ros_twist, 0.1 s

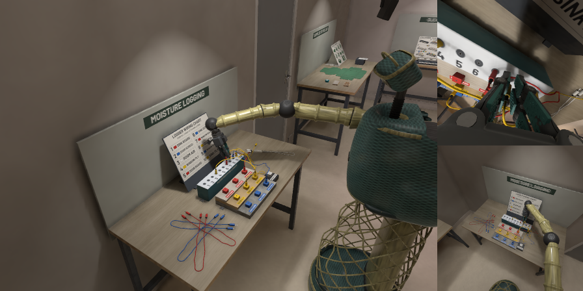R 923 -5 149, -39 -1 -92, 6 -100 -1, 11. Base. Camera 300 1427 1166, 37 -77 -52, -91 -40 -5

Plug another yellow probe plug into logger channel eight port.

twist: {linear: {x: 0.002, y: 0.001, z: -0.022}, angular: {x: 0.00, y: 0.00, z: 0.00}}
gripper: {position: 0.000}
cmd_vel: {linear: {x: 0.000, y: 0.000}, angular: {z: 0.00}}
